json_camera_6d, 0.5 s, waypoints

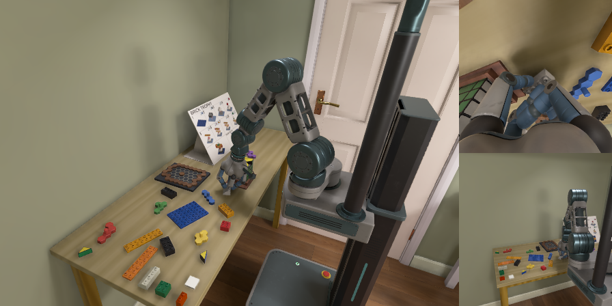R -2 142 1171, -21 78 60, -98 -19 -9, 14, tips 0 -17 158, -23 0 97, 0 16 158, 14 0 132. Base. Camera 701, 4 -88 -47
{"arm": {"position": [-0.002, 0.142, 1.171], "rotation": [-0.043, 0.601, -0.798, -0.977, -0.192, -0.092], "gripper": 0.014, "thumb": [0.000, -0.017, 0.158], "index": [-0.023, 0.000, 0.097], "middle": [0.000, 0.016, 0.158], "ring": [0.014, 0.000, 0.132]}, "base": [0.000, 0.000, 0.000]}

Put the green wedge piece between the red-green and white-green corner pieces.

{"arm": {"position": [-0.003, 0.143, 1.172], "rotation": [-0.059, 0.599, -0.798, -0.977, -0.198, -0.076], "gripper": 0.034, "thumb": [0.000, -0.027, 0.158], "index": [-0.023, 0.000, 0.098], "middle": [0.000, 0.025, 0.158], "ring": [0.016, 0.000, 0.129]}, "base": [0.000, 0.000, -0.001]}
